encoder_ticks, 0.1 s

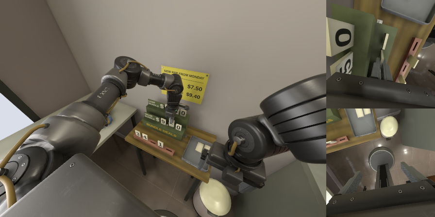R joints 118 6 -88 136 -72 23 -136, 313 -50 312, 0 0 -100, 0 -100 0, 110. L joints 99 24 -119 80 -66 13 59, 597 245 139, 0 0 -100, -100 -4 0, 5. Torso joints 800. Base. Camera 124 42 685, 66 38 -65, 50 -87 0
3391,2116,1048,3591,1223,2306,499,110,3177,2316,693,2959,1293,2194,2725,5,800,0,0,2048

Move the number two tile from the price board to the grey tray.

3393,2116,1050,3591,1223,2308,499,110,3214,2332,693,3013,1282,2203,2754,6,798,0,0,2048
